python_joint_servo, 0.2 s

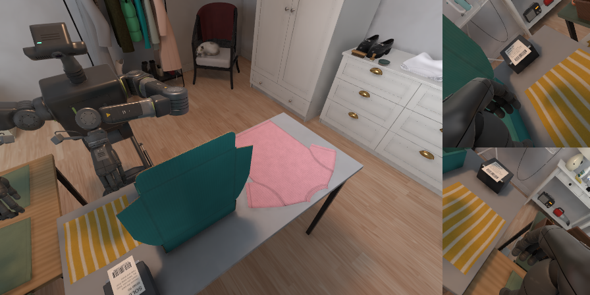R joints 14 110 7 132 89 -56 46, 404 -319 187, -1 2 -100, 100 8 -1, 50, tips 15 14 124, 21 79 126, 4 80 125, -12 79 122, -27 83 109. L joints 106 14 -81 105 63 -94 84, 480 -50 178, -1 -2 -100, -99 10 0, 48, tips 15 -16 124, 21 -79 126, 4 -79 125, -12 -79 122, -27 -84 110. Torso joints 190. Base. Camera 1066 26 782, -59 39 -71, 57 82 -1
right.servo_j([0.248, 1.927, 0.115, 2.303, 1.549, -0.985, 0.795])
right.gripper.move(0.050)
right.move_thumb(0.015, 0.014, 0.124)
right.move_index(0.021, 0.079, 0.126)
right.move_middle(0.004, 0.080, 0.125)
right.move_ring(-0.012, 0.079, 0.122)
right.move_little(-0.027, 0.083, 0.109)
left.servo_j([1.851, 0.239, -1.416, 1.839, 1.099, -1.638, 1.458])
left.gripper.move(0.048)
left.move_thumb(0.015, -0.016, 0.124)
left.move_index(0.021, -0.079, 0.126)
left.move_middle(0.004, -0.079, 0.125)
left.move_ring(-0.012, -0.079, 0.122)
left.move_little(-0.027, -0.084, 0.110)
torso.move(0.190)
base.move(0.000, 0.000, 0.000)

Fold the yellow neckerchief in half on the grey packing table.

right.servo_j([0.036, 2.001, 0.232, 2.308, 1.488, -0.866, 0.877])
right.gripper.move(0.037)
right.move_thumb(0.015, 0.015, 0.124)
right.move_index(0.021, 0.076, 0.126)
right.move_middle(0.004, 0.077, 0.125)
right.move_ring(-0.012, 0.077, 0.122)
right.move_little(-0.027, 0.081, 0.109)
left.servo_j([1.803, 0.243, -1.437, 1.882, 1.053, -1.592, 1.465])
left.move_thumb(0.015, -0.017, 0.124)
left.move_index(0.021, -0.077, 0.126)
left.move_middle(0.004, -0.077, 0.125)
left.move_ring(-0.012, -0.077, 0.122)
left.move_little(-0.027, -0.080, 0.110)
